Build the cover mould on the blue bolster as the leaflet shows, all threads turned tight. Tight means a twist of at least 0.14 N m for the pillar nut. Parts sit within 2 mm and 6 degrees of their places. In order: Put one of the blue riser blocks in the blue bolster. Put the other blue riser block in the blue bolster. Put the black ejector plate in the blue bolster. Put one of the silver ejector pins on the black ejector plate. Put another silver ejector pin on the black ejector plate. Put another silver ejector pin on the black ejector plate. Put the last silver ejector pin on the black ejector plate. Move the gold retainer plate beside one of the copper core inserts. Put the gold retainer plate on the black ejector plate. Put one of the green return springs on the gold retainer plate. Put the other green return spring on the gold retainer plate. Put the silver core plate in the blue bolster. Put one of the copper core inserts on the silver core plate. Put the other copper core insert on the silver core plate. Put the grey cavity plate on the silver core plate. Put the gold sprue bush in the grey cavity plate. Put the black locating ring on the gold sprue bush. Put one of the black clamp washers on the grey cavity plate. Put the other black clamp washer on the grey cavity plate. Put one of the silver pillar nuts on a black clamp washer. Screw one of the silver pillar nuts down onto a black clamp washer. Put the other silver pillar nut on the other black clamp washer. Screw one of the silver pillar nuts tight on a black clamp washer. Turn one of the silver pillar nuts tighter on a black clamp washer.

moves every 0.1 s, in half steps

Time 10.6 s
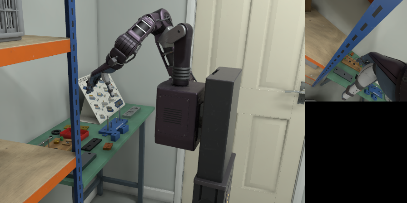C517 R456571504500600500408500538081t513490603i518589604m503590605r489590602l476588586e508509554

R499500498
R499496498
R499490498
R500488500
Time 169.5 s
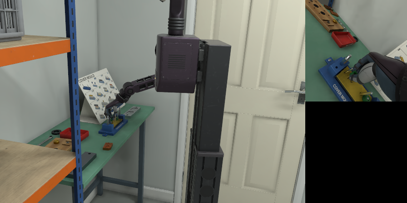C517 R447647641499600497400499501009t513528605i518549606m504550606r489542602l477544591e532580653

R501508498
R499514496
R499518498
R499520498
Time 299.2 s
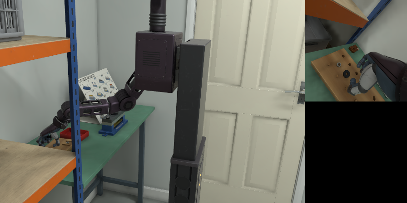C517 R389650549500600500400500493021t513516591i514562592m505536562r492533555l482533550e471601583

hold
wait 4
R502500499
hold
hold
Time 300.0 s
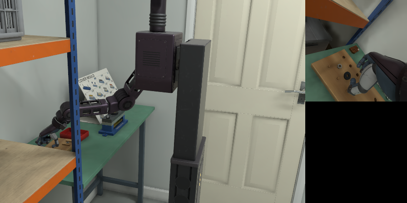C517 R388650549500600500400500493021t513516591i514562592m505536562r492533555l482533550e471601583

hold
R502516499500498500500e495496505
R502532499e490492509
R500536500e490494503
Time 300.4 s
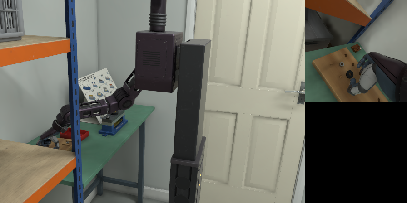C517 R389655549500600500400500492021t513516591i514562592m505536562r492533555l482533550e470600584

R499532498e491496498
R501528498e491494498
R500522500e492494500
R500512500
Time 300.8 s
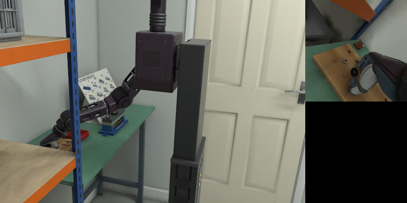C517 R388660549500600500400500492021t513516591i514562592m505536562r492533555l482533550e468598584

hold
hold
Rt501506499i501495500
hold
Rt501504500i501495500
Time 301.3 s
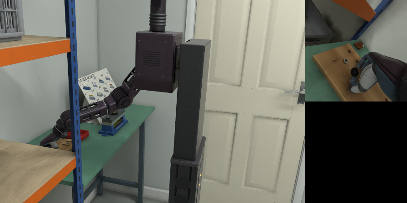C517 R388660549500600500400500492015t514520590i514559591m505536562r492533555l482533550e468599584

Rt500502500i500495500
Ri500495500
Rt500502500i500496500
Rt500499500i500500501
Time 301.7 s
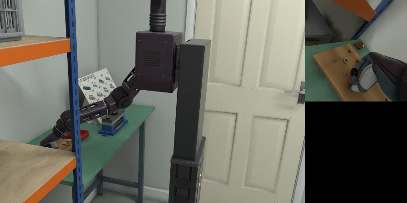C517 R388660549500600500400500492011t514522590i515554591m505536562r492533555l482533550e468599584

Rt500501499i500498499m500500499r500501499l501500499
Rt500502499m500500497r500500498l501500498
Rt501504499i501497499r500500497
R499498498m500500497l500500498
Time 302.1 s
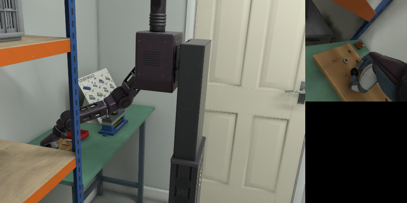C517 R388660549500600500400500492010t514522590i515554591m505536560r492534554l483533549e468599584

R499496498i500497499m500500497r500500498l500500498
R499496498i500496499r500501498
Rm500500498l500501498
R502498499
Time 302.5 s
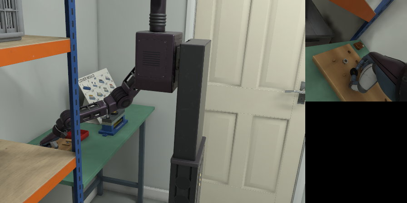C517 R388660549500600500400500492009t515523591i515553592m505537557r492534551l482533546e468598584

hold
hold
R499492498
R502482501r499501499
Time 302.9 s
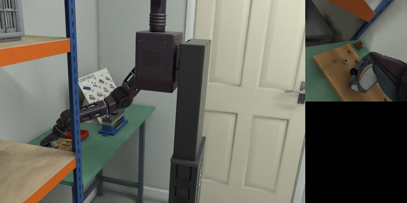C517 R388659549500600500400500492009t515523591i515553592m505537556r492534550l482534545e468599585

R512472520501504502500
R524466541500510500500
R537468566500514500500
R547476586500518500500
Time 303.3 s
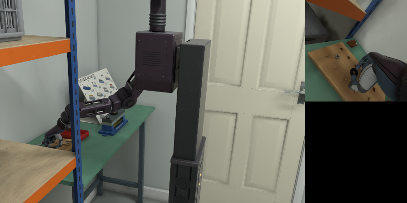C517 R393652557500600500400500498009t515523591i515553592m505537556r491535550l482534545e474601594

R551480594502520499500e556508574
R551482594502520499500
R554482595500520500500
R554482595500520500500
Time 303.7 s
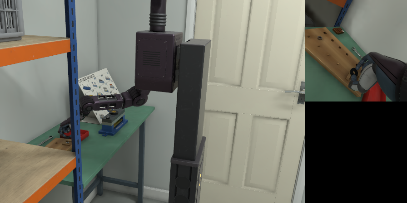C517 R405648578499600500401499513009t515523591i515553592m505537556r491535550l482534545e487602609

R552482596499520498500
R551482594499518498500
R551482594502518499500
R551482594502520499500e556472559
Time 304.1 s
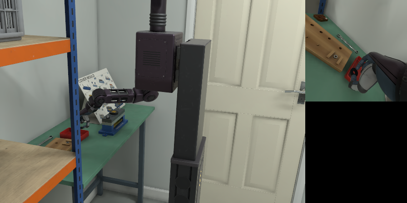C517 R415645597500600500403500526009t515523591i515553592m505537556r491535550l482534545e501599622

R551482594500520500500e554466558
R551482592500520500500e556462553
R551480594502520499500
R551482594502520499500
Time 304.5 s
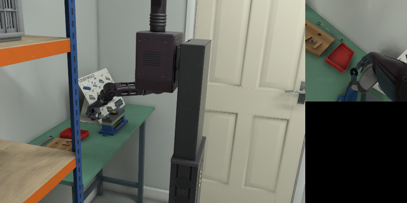C517 R428640621499600500409499542009t515523591i515553592m505537556r491535550l482534545e513591633

R552484596500520500500
R549484594500520500500t499502499i501495498
R549484594499520498500
R551488594501520498500
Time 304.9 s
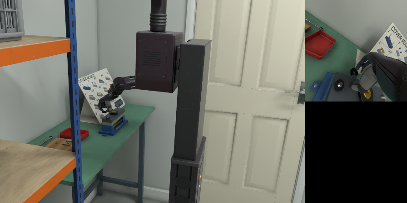C517 R439637642500600499417500555009t514523591i515553592m505537556r491535550l482534545e524580642

R552492596502520499500
R551496594500520500500
R548502590500518500500e522448521
R544508583502516499500e515458517
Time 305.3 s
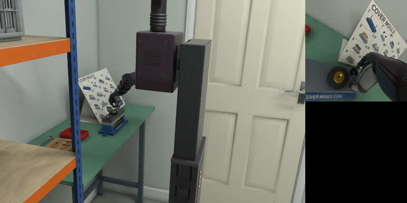C517 R449636660500600499425500566009t514523591i515553592m505537556r491535550l482534545e532568647

R534512561502514499500
R522512540502510499500
R511506518
R503502503
